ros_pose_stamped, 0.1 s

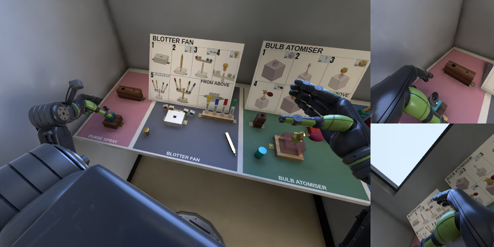R 410 -45 328, 9 100 -4, 99 -8 8, 96, tips 15 -12 123, 21 106 124, 4 106 125, -13 107 122, -28 104 102. L 301 540 105, 59 -19 -79, -32 -95 -1, 96, tips 15 11 124, 23 -102 126, 5 -102 126, -10 -41 63, -22 -40 56. Base. Camera 86 38 557, 54 30 -79, 49 -87 0
right_pose: {position: {x: 0.4098, y: -0.0449, z: 0.3281}, orientation: {x: -0.512, y: -0.507, z: -0.529, w: 0.449}}
right_gripper: {position: 0.0960}
right_thumb: {thumb_x: 0.0149, thumb_y: -0.0120, thumb_z: 0.1231}
right_index: {index_x: 0.0211, index_y: 0.1057, index_z: 0.1242}
right_middle: {middle_x: 0.0039, middle_y: 0.1063, middle_z: 0.1253}
right_ring: {ring_x: -0.0126, ring_y: 0.1067, ring_z: 0.1216}
right_little: {little_x: -0.0282, little_y: 0.1044, little_z: 0.1022}
left_pose: {position: {x: 0.3013, y: 0.5405, z: 0.1053}, orientation: {x: 0.933, y: -0.154, z: 0.322, w: 0.047}}
left_gripper: {position: 0.0960}
left_thumb: {thumb_x: 0.0152, thumb_y: 0.0107, thumb_z: 0.1235}
left_index: {index_x: 0.0228, index_y: -0.1017, index_z: 0.1256}
left_middle: {middle_x: 0.0047, middle_y: -0.1016, middle_z: 0.1256}
left_ring: {ring_x: -0.0097, ring_y: -0.0408, ring_z: 0.0631}
left_little: {little_x: -0.0218, little_y: -0.0398, little_z: 0.0562}
base: {forward: 0.0000, left: 0.0000, turn_left: 0.000}

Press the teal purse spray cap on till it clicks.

right_pose: {position: {x: 0.4096, y: -0.0449, z: 0.3282}, orientation: {x: -0.511, y: -0.507, z: -0.529, w: 0.449}}
left_pose: {position: {x: 0.3013, y: 0.5406, z: 0.1056}, orientation: {x: 0.933, y: -0.154, z: 0.323, w: 0.047}}
left_thumb: {thumb_x: 0.0147, thumb_y: 0.0126, thumb_z: 0.1231}
left_index: {index_x: 0.0235, index_y: -0.1061, index_z: 0.1246}
left_middle: {middle_x: 0.0066, middle_y: -0.1064, middle_z: 0.1257}
left_ring: {ring_x: -0.0098, ring_y: -0.0408, ring_z: 0.0651}
left_little: {little_x: -0.0214, little_y: -0.0395, little_z: 0.0575}
